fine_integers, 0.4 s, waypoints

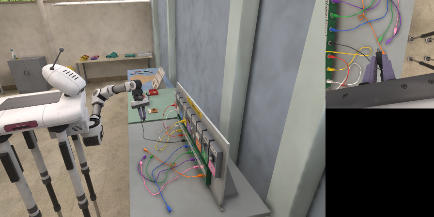R 579 4 280, 7 -34 -94, -98 -22 0, 13. Base. Camera 375 -1157 879, 26 87 -42, 95 -30 -4
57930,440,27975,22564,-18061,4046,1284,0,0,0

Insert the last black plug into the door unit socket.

62512,-5976,28370,27157,-11909,4928,0,17,-4,0
